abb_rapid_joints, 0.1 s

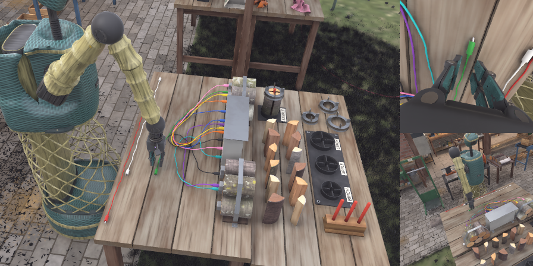R joints 145 15 -11 129 -23 -15 100, 541 -360 48, -1 0 -100, -100 10 1, 30. Torso joints 634. Base. Camera 711 -1627 1405, 2 74 -68, 100 2 5
MoveAbsJ [145.4,14.9,-10.6,129.2,-22.7,-15.4,100.4], vmax, fine, tool0;
g_MoveTo 30.0;
Set_torso [634.3];
Set_base [0.0,0.0,0.0];

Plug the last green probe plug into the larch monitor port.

MoveAbsJ [145.3,15.3,-10.4,129.1,-24.2,-15.4,101.7], vmax, fine, tool0;
g_MoveTo 20.0;
Set_base [0.1,0.0,0.0];
